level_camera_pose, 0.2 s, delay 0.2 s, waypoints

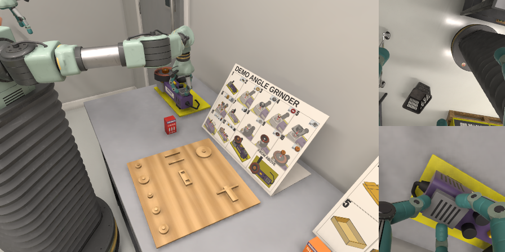R -27 555 988, 0 100 0, -48 0 88, 41, tips 0 -25 146, 25 15 146, -27 15 146. L -776 325 1133, 0 100 0, 95 0 -31, 142, tips 0 82 147, 71 -41 147, -71 -41 147. Base. Camera 663, 0 61 79, 100 0 0
R493639497500600500452500588041t500500500i500500500m500500500 L306581533500600500595500469142t500500500i500500500m500500500 B500500500

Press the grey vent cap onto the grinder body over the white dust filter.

R493640497500600499451500587026t500511496i477491490m523492491 L306581533500600500595500468142
